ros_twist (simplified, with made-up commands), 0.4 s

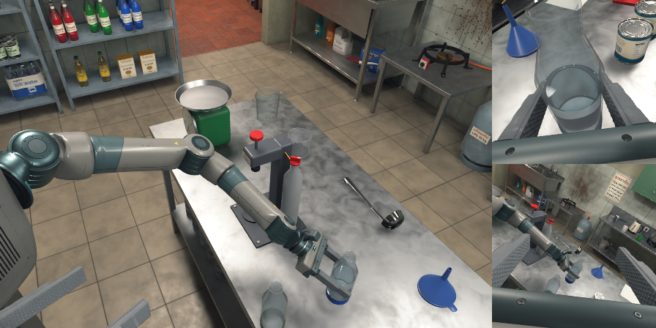R 485 -41 643, 29 93 -21, 94 -24 26, 128. L 843 443 109, 85 -8 -52, -9 -100 0, 71. Camera 746 -238 1112, -23 71 -66, 95 31 0

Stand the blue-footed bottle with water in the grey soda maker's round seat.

right_twist: {linear: {x: 0.001, y: 0.001, z: 0.000}, angular: {x: 0.00, y: 0.00, z: 0.00}}
right_gripper: {position: 0.128}
left_twist: {linear: {x: -0.236, y: 0.064, z: 0.000}, angular: {x: -0.01, y: -0.01, z: 0.53}}
left_gripper: {position: 0.066}
